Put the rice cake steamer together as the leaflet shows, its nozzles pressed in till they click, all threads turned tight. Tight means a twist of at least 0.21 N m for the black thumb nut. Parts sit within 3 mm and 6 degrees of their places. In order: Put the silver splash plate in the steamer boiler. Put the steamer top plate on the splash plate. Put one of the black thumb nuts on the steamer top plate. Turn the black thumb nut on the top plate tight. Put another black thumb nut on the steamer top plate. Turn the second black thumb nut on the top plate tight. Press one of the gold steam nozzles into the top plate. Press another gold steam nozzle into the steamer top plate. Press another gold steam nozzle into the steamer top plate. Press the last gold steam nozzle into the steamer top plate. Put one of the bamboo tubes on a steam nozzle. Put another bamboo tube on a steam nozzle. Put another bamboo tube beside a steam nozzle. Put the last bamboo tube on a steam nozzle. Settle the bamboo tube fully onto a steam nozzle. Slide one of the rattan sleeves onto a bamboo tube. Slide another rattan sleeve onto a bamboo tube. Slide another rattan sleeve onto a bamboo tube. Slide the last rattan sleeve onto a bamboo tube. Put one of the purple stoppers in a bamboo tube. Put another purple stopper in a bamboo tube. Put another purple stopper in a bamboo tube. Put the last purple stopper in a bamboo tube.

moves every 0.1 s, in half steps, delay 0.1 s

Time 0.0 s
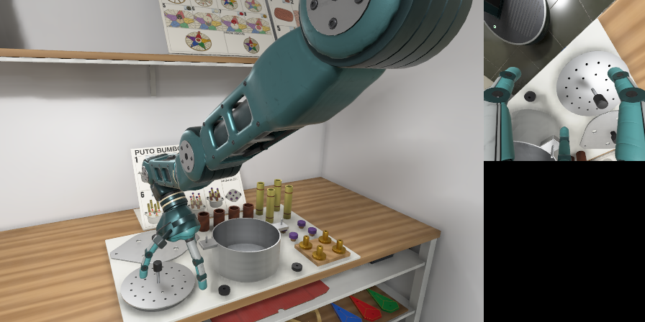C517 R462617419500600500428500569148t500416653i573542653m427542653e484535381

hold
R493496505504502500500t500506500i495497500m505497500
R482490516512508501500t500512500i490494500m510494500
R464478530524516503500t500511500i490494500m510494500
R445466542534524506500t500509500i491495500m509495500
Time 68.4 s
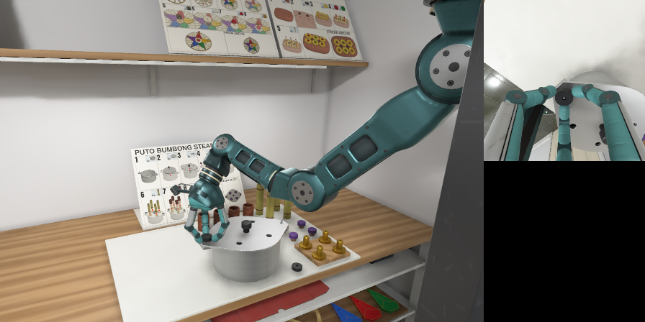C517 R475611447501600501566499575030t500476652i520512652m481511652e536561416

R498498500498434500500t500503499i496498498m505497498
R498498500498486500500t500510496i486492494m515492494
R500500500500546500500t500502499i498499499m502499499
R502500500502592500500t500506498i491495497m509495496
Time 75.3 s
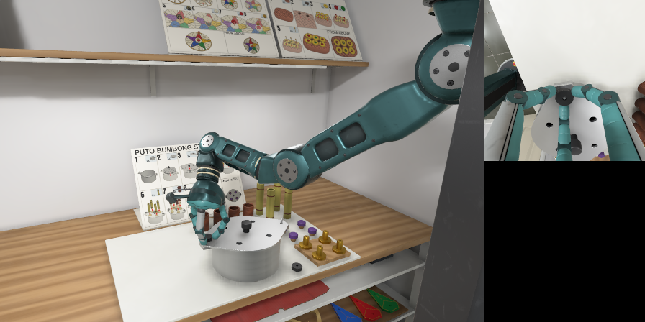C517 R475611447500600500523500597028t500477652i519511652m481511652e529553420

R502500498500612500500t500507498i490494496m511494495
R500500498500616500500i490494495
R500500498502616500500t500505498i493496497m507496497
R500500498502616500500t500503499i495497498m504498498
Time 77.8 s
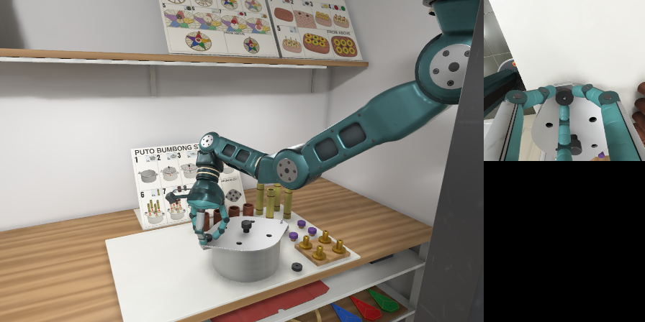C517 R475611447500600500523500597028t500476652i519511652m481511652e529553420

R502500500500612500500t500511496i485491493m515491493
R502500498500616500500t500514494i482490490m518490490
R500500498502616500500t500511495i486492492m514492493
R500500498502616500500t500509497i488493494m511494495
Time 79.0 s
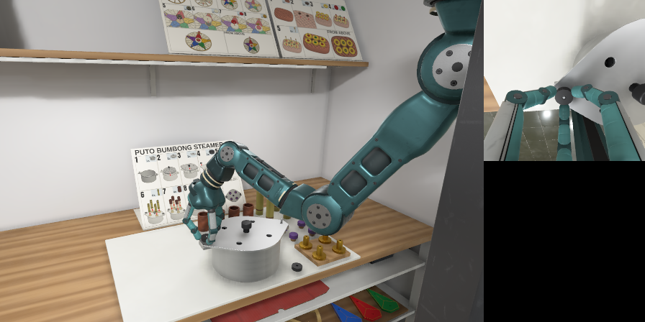C517 R476611446501600500600499498028t500476652i519511652m482511651e543570406

R500500502500386500500i500500499
R498498502500386500500t500501500
R498498500498386500500
R500498500498394500500t500500501i500500501m500500501
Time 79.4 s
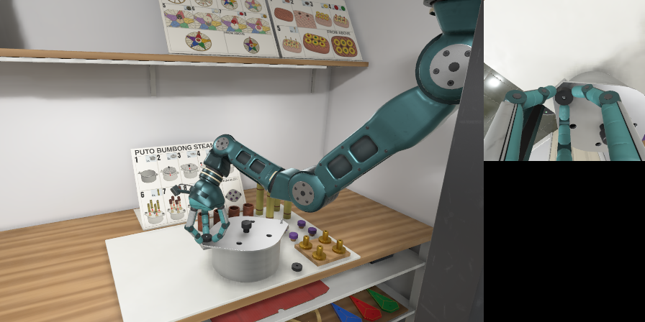C517 R475611447500600501566499575029t500476651i520511651m481511651e536561416

R500498500498434500500t500502500i497498499m503498499
R498498500500486500500t500510496i487492494m513492494
R500500500502546500500t500517492i478487488m522487487
R500500500500592500500t500514494i481489490m519489489
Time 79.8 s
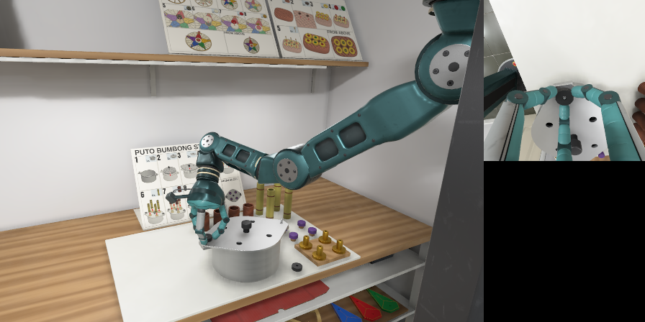C517 R475611447500600500523500597026t500478651i518511651m482510651e529553421

R502498500500612500500t500511495i485491492m516491491
R502498500500616500500t500509496i487492493m514492493
R500500498502616502500t500508497i488493495m513493494
R500500498502614502500t500507497i489494495m512493494
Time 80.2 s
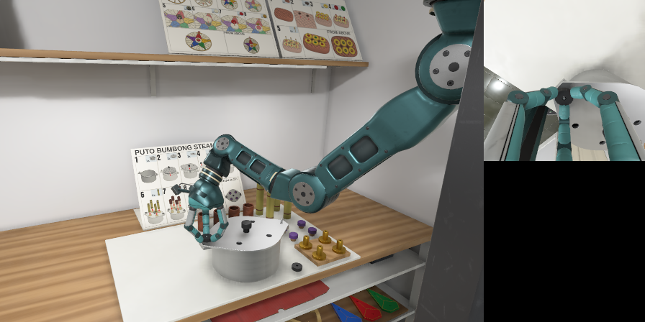C517 R475611447501600500584499554023t500479651i517510651m483510651e538565413

R502498498500614500500i490494495m511494494
R500500500500608500500t500506497i491495495m510494495
R500500500502568500500t500506498i492495496m509495496
R500498500t500505498
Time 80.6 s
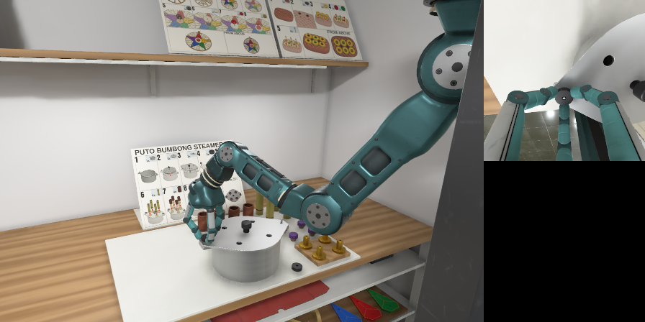C517 R475611447500600499596499473024t500479651i518510651m483510651e543571404

R500498500502504500500t500504499i493496497m507496497
Rt500503499i495497498m505497498
hold
Rt500502499i496498498m504497498
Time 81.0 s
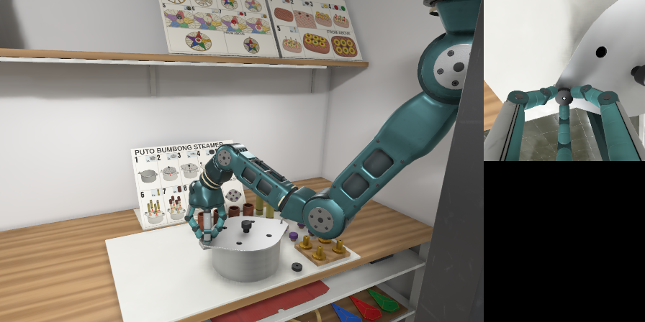C517 R475611447500600500593500462025t500479651i518510651m482510652e543572403

R500500500500498500500t500501499i499499499m502499499
R500500500500490500500t500499500i500500499m499500500
R502500500500450498500t500499500i501500500
R502500500500408498500t500498500i501501500m498501500
R500500500500388500500
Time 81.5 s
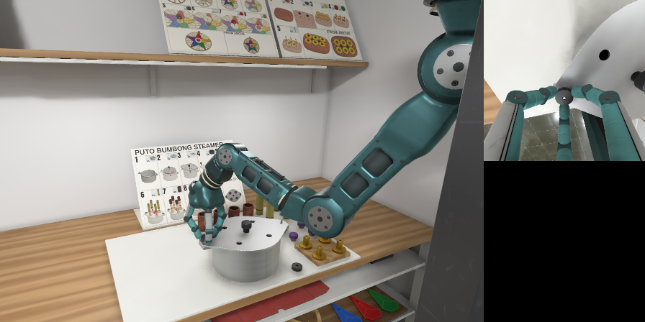C517 R475611447500600500598500478028t500477652i519511651m481511652e543571404

R500500502498386500500t500499500i501501500
R500500502498386500500
R500500502498384502500
R498500500500384502500i501501500m498501500
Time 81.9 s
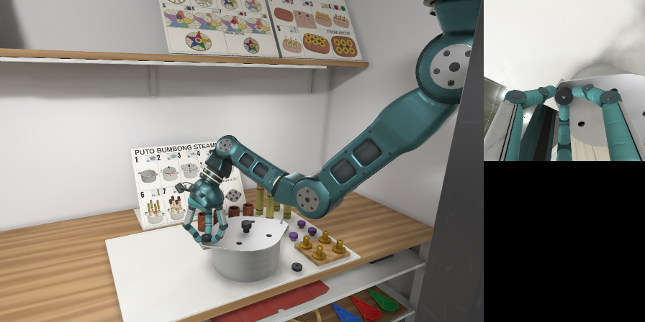C517 R476611447501600500581499559031t500476652i520512651m480512652e538564414

R498498500500394500500t500501501i500500501m501500501
R498498500498434500500t500501500i498499500m503498499
R500498500498486500500t500507497i490494496m511494495
R502500502500548500500t500500501i500500501m501500500
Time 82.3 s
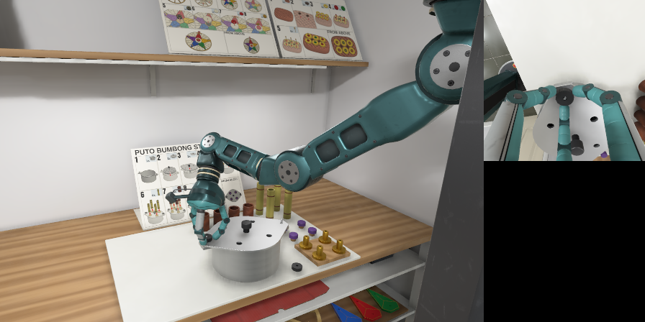C517 R475611447500600500522500598031t500476652i521512652m480512652e529553421

R502500500502592500500t500506498i493496497m508495497
R502498498500612500500t500509497i490494495m512493494
R500500498500616500500t500510495i488493494
R500500500500616500500t500509496i489494495m510494495
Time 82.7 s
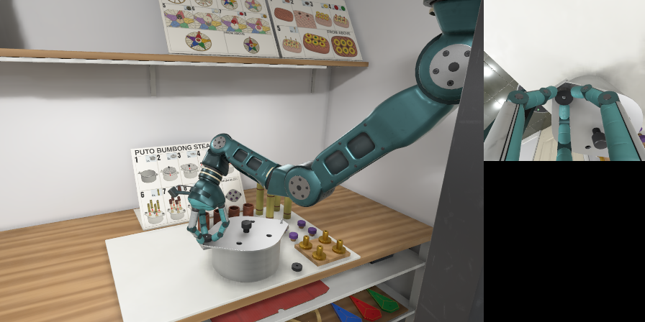C517 R476611447500600500571500571025t500478652i518511651m483510651e536562415

R500498500502614500500i490494495
R500498500502614500500t500508497i491495496m509495496
R500498500502608502500t500506498i494496497m507496497
R500498500502566502500t500502499i498499499m502499499
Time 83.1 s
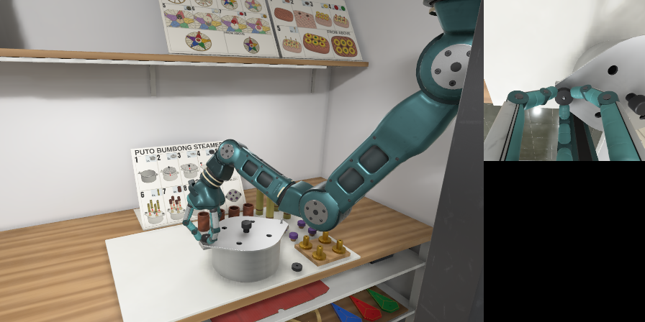C517 R475611447501600500600499492024t500479651i518510651m483510651e543570406

R500498500500514500500t500499500i501500500m500500499
R500500500500454500500t500499500m499500500
R500500500500408500500t500498500i501501500m499501500
R500500500500388500500
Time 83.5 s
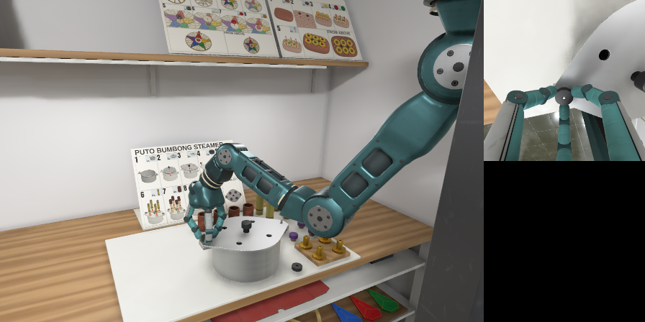C517 R475611447500600500597500478027t500477652i519511651m482511651e543571404

R500500500500384500500
R500500500498384500500i501500500m498501500
R500500500498384500500
R500498500498384500500i501501500m498501500
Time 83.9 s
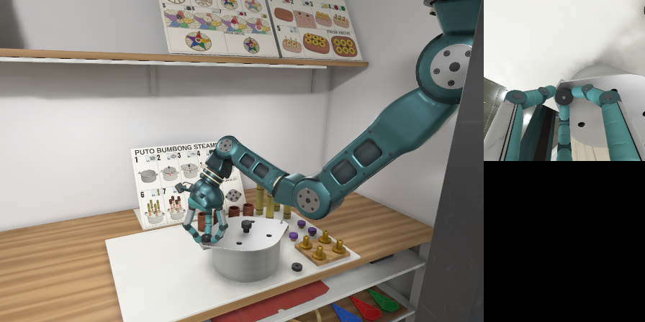C517 R475611447501600501581499559030t500476652i520511651m481511652e538564413

R500498500498394500500t500501501i500500501m501500501
R498498498498434500500t500501500i499500500m501499500
R498498498498486500500t500507497i491495496m509495496
R500500500500546500500t500502500i498499500m502499500
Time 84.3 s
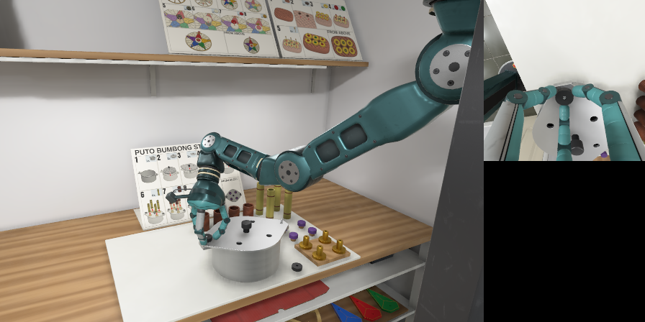C517 R475611447500600500522500598030t500476652i520512652m480512652e529553420

R502500502500594500500t500506498i493496497m508495497
R502498500500612500500t500512495i485491492m517490491
R502500498500614500500t500518491i478488487m523487486
R500500498500616500500t500516492i481489489m519489488
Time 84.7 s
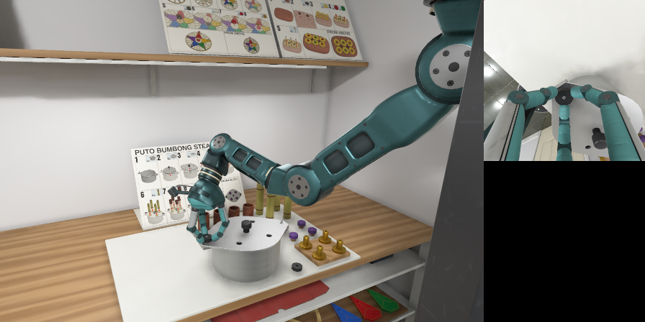C517 R475611447501600500571500571024t500479651i518510651m483510651e536562416

R500500498502616500500t500514493i483490490m517490490
R502498498502616500500t500513494i484490491m516490491
R500498498502608502500
R500498500502566502500
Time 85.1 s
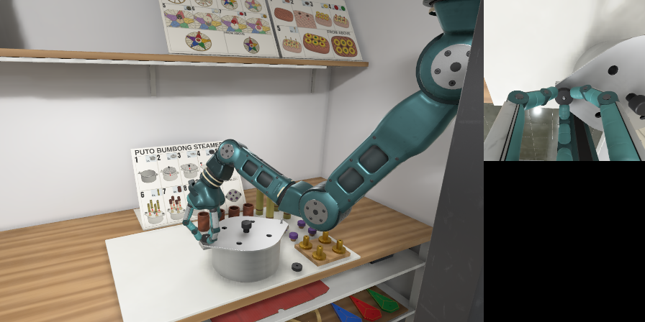C517 R475611447501600499600499491023t500479651i517510651m483510651e543570406

R500498500502524500500i484490491m516491491
Rt500511495i487492493m513492493
Rt500508497i490494495m510494495
Rt500506498i493495497m507495497
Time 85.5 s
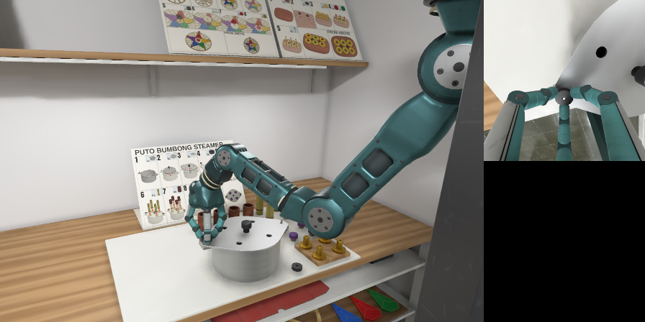C517 R475611447500600500593500462023t500479651i517510651m483510651e543572403

R500498500500498500500t500502499i497498499m503498499
R500500500500490500500t500500499i500500499m500500499
R500500500500450500500t500499500i501500500m499500500
R502500500500408500500t500498500i501501500m499501500
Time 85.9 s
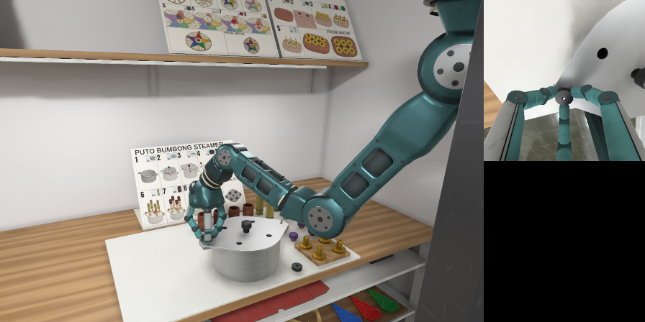C517 R475611447500600500595500470026t500478651i519511651m482511651e543572403

R500500500500388500500t500499500
R500500500500386500500
R500500502500386500500i500500499
R500500502498386500500t500501500
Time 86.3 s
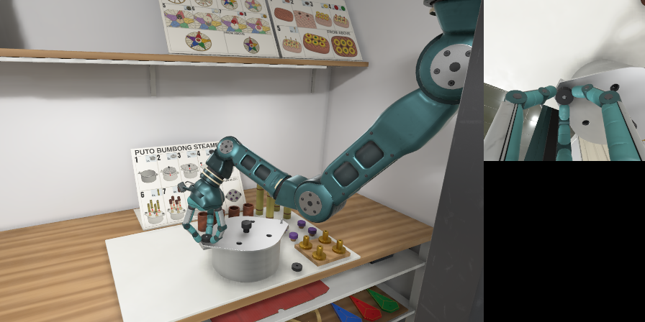C517 R476611447501600501587499550029t500476651i520511651m481511652e540567411

R498498500498384500500
R498498500498394500500t500500501i500500501m501500501
R500498500498434500500t500501500i499499500m503499499
R500498500500486500500t500509496i489493495m513493494
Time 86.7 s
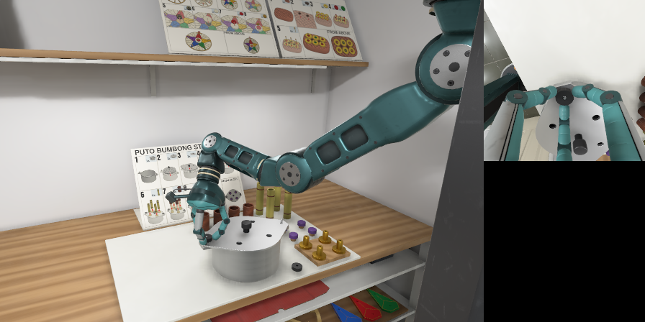C517 R475611447500600500525500597029t500477652i520512651m481511652e530554420

R500500500502546500500t500517492i480488489m522488487
R500500500500594500500t500515493m520488488
R500498500500612500500t500511496i485492493m517490491
R500500500500614502500t500512494i483490491m518489489
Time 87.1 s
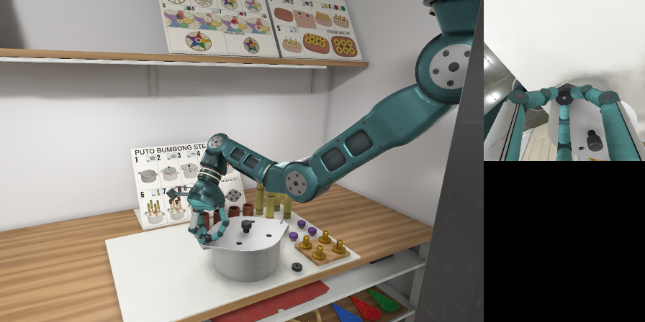C517 R475611447501600500563499578023t500480650i518510650m483510651e534559418

R500500500502616502500t500514493i482489490m520488488
R502498500502616500500
R502498500500614500500
R500500500500606500500t500511496i486492493m515491492
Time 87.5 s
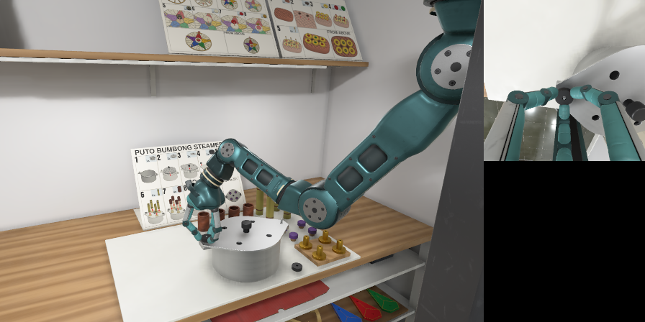C517 R475611447501600500600499502023t500480651i517510650m483510651e542569408

R500498500502566502500t500504499i495497498m505497498
R500498500502516502500t500499500i501500500m499500500
R502500500500460498500t500499500
R502500500500420498500t500498499i501501499m499501499
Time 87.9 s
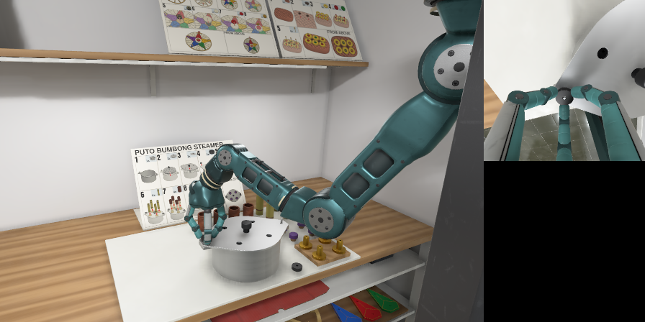C517 R475611447500600500595500469026t500478651i519511651m482511652e543572403

R500500500500404500500
R500500500498400500500
R500500500498400500500
R500500500498408500500t500499502i502501503m499500502
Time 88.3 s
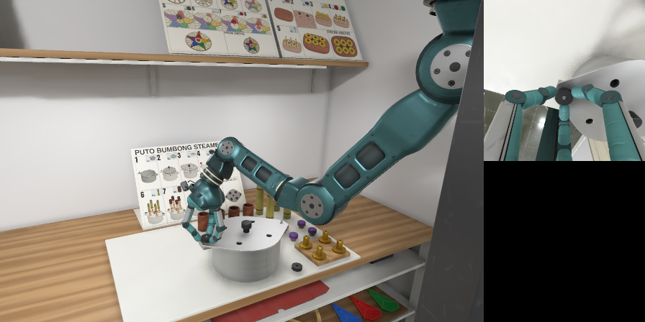C517 R475611447501600500592499539029t500477650i520511650m481511651e541568410

R500498500498444502500t500496502i503502502m501499502
R500498500500488502500i504502502
R500500500500536500500t500499500i501500500m501499500
R500500500500570498500t500509497i490494496m509495495
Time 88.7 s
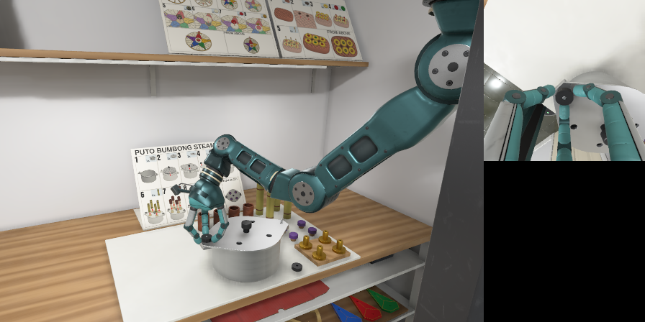C517 R475611447500600500577500564033t500473652i523513652m481511653e537563415

R500500498500586500500t500517493i480488490m518490489
R500500498500588500500t500520491i475485486m524486485
R500498500500588500500i479488488
R498498500502584500500
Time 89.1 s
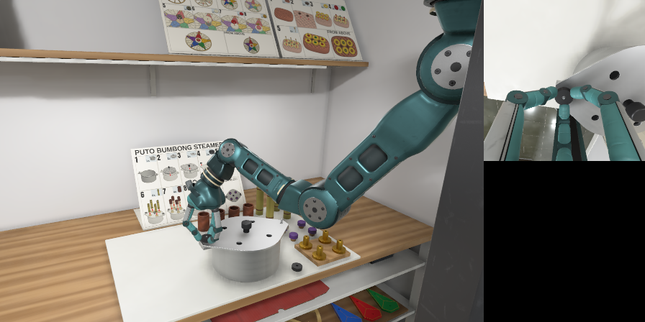C517 R476612447501600499600499506023t500479651i517510650m484509651e542569408

R498498500502560500500t500511495i487492493m515491492
R500498500502534502500t500511495i486492493m516491491
R500498500500520500500t500514494i483490491m518489490
R498498500500514500500t500516493i481489489m521488488
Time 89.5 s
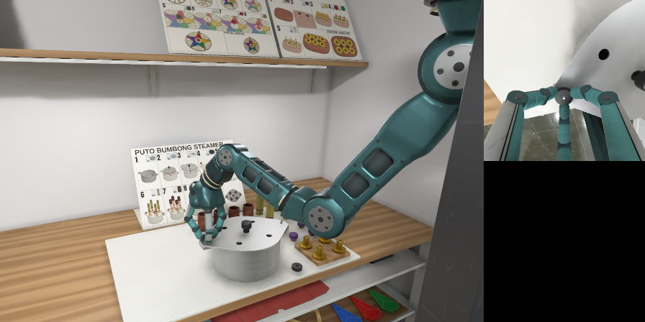C517 R475611446500600500594500467023t500479651i517510651m484509651e544572404

Rt500517492i480488488m522487487
R500498500m522487486
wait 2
Rt500508496i489494494m511493494
Rt500499500i499500500m501500500
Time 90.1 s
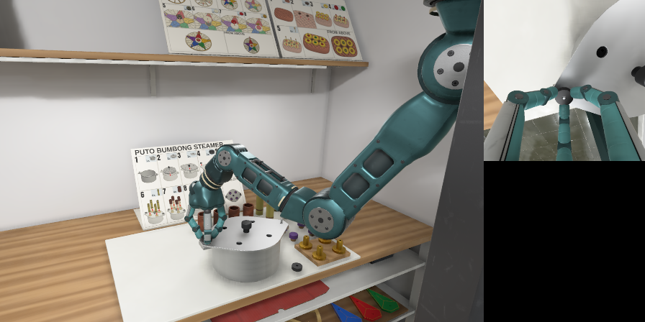C517 R475611446500600500593500463023t500479651i517510651m484509651e543572403

Ri501500500m499500500
Rt500499500i501501500m499501500
Rt500498500i501501500m499501500
Rt500497500i502501500m498501500
Ri502501500
Rt500499500
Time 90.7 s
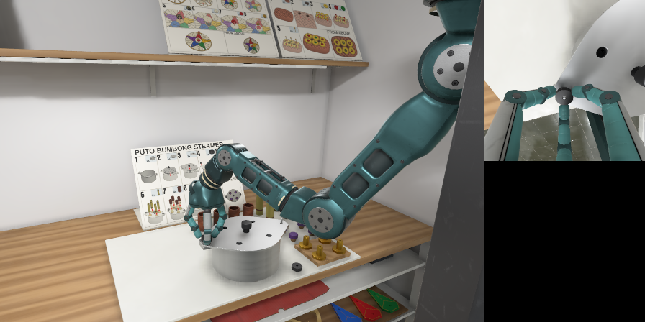C517 R475611447500600500593500463031t500475651i520512651m480511652e543572403

Rt500499500i502501500m497502500
Rt500498501i503502501m496502500
hold
Rt500498501
hold
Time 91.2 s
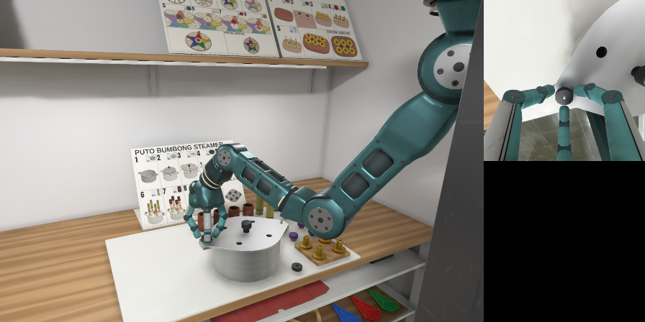C517 R475611447500600500593500463038t500472652i524514652m476514652e543572403

hold
Rt500501500i499499500m501499500
R500500500500492500500t500505498i494497498m506497498
R500500500500462500500t500501500i499499500m501499500
R500500502500430498500t500505499i494497498m506497498
R500500502500414500500t500498501i502501501m498501501
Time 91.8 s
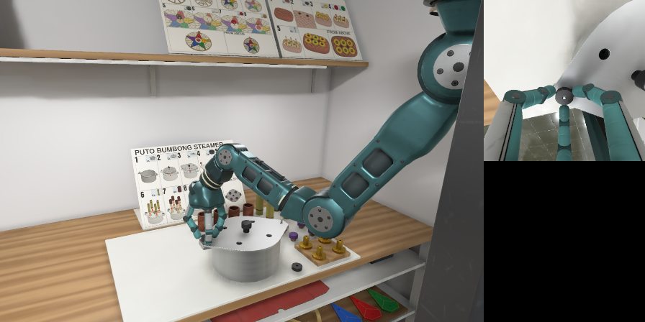C517 R475611446500600500597500475031t500475651i521512651m479512651e543572404

R500498502500410502500
R500500502500412500500i504502502
R500500500500418500500t500502501i499500501m501500501
R500498500498450500500t500504500i497498500m503498500
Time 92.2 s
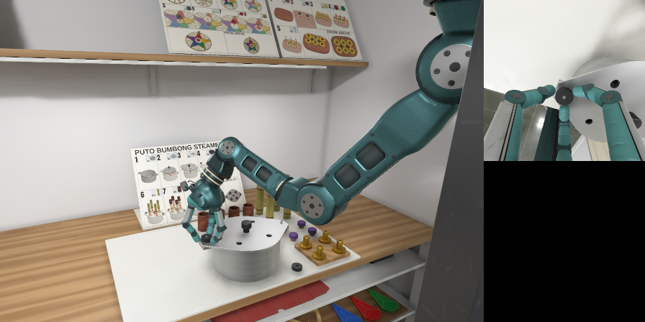C517 R475611447500600501592499539035t500474652i522513652m478513652e540567411

R500498500498492500500t500505500i495497500m503498500
R500500500500548500500t500505500i495497500m504498500
R502502500500594500500t500502500i499499500m501499500
R502500498500614500500t500507497i491495495m508495496
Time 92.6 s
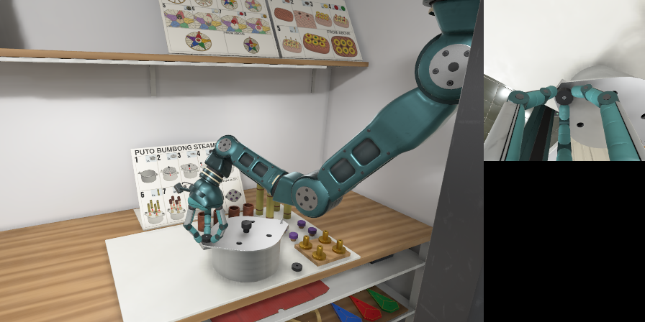C517 R475611447500600500589500545027t500478653i519511653m481511652e540566412

R500500500500610500500t500514492i482490489m517490490
R500500500502578500500t500519490i478487486m521488487
R500498500502542500500i477487486
R500498502502522500500t500520490i475485484m522488487
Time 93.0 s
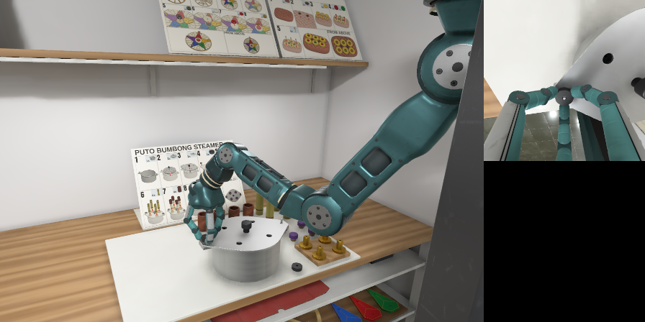C517 R475612446500600499596499474024t500479652i518510652m483510651e543571404

R500498502502514500500
Rm522487486
Ri474485483
hold
